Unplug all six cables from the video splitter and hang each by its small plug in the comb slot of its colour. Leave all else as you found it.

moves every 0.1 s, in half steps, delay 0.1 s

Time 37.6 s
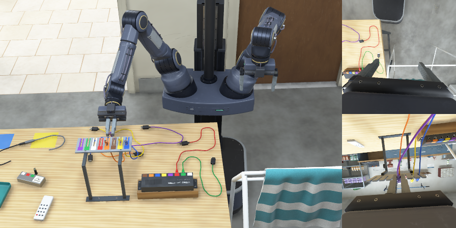C538 R422792593501516401600500501010e447732703 L573763620500600500600500492110e595726692

R401460498469498501500
R424468483476498502500
R453480466486498501500
R482490451494500499500
R495494444
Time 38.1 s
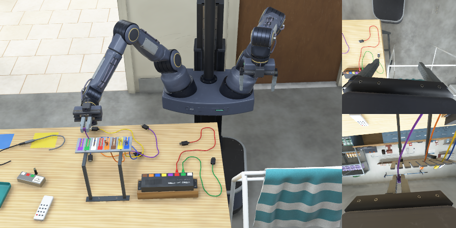C538 R403785587503496400600500503010e440741695 L573763620500600500600500492110e595726692

R505496441
R504498446e507526459
R504502456
R503504469
R501504485
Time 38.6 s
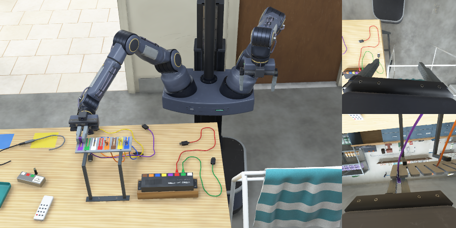C538 R403785574503496400600500503010e441747686 L573763620500600500600500492110e595726692

hold
hold
hold
R503498503498500500510
R503498503498500500505
hold
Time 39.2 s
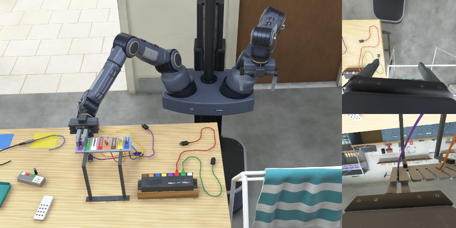C538 R403786572503495400600500503010e441748686 L573763620500600500600500492110e595726692

hold
hold
R500496502
hold
hold
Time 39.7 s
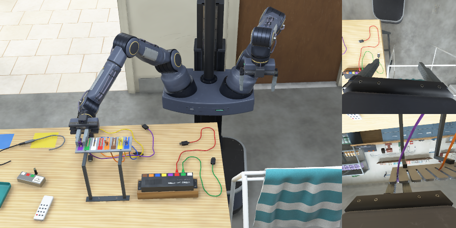C538 R403786572503495400600500503015e441748686 L573763620500600500600500492110e595726692

R501496520502500500500
R500496551508500500500
R510496578515500501500
R528498586520502499500
R557506569525504500500
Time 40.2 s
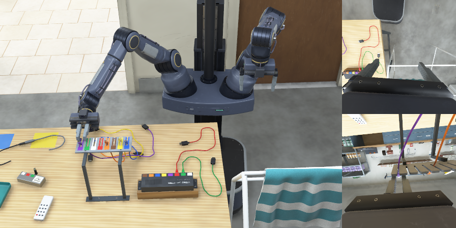C538 R404786583502502400600500502015e443738696 L573763620500600500600500492110e595726692

R585516538531504499500
R608522514533506499500
R612522503533506499500
R614522504534508498500
R612522505534508498500
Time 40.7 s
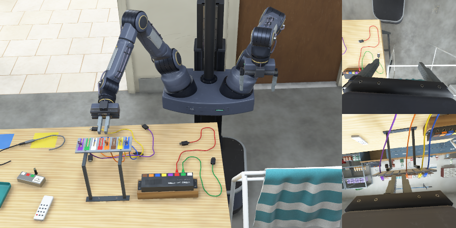C538 R424790590498525403600499497015e451729706 L573763620500600500600500492110e595726692

R612524505534506498500
R615526502537504500500
R610526495537504500500
R604528490537502500500
R599534485539500499500
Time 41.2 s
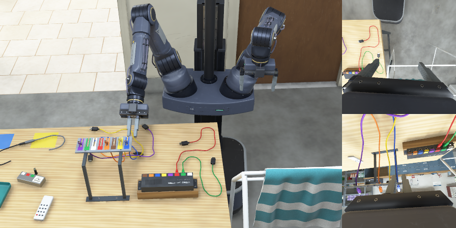C538 R455797590493557418600500491015e460726706 L573763620500600500600500492110e595726692

R592532481541498499500
R582532475538496497500
R580532471538492497500
R573532471538492497500
R573532469538492497500
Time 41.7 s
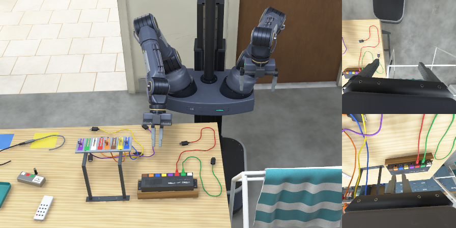C538 R478806584496581442600501495015e464734688 L573763620500600500600500492110e595726692

R570536467536492498500
R562542467533492499500
R545548471522494499500
R523552476510496500500
R509542486504498499500
